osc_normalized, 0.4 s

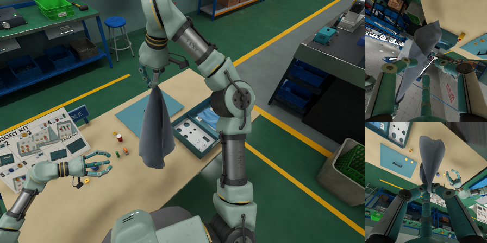R 520 -118 661, 18 11 -98, -43 90 3, 0, tips 0 -5 148, 8 5 149, -6 4 149. L 485 118 288, 8 -95 -31, 48 31 -82, 41, tips 0 28 147, 24 -14 146, -25 -14 146. Base. Camera 14 -30 1062, 59 -25 -77, -33 -94 5

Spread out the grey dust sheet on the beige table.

[0.000, 0.000, 0.000, 0.000, 0.000, 0.000, 0.88, 0.000, 0.000, 0.000, 0.000, 0.000, 0.000, 0.000, 0.000, 0.000, 0.000, 0.000, 0.000, 0.000, 0.000, 0.000, 0.42, 0.000, 0.000, 0.000, 0.000, 0.000, 0.000, 0.000, 0.000, 0.000, 0.000, 0.000, 0.000]
